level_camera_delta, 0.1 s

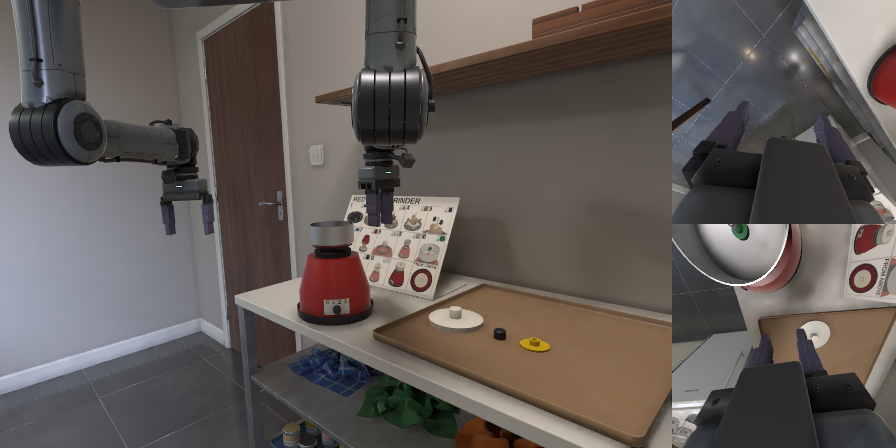R 96 123 893, 0 100 0, 69 0 72, 36. L -367 134 958, 0 100 0, 98 0 -20, 94. Base. Camera 365, -1 14 99, 100 5 0

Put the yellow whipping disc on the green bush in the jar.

R539523476500508500500 L500500500
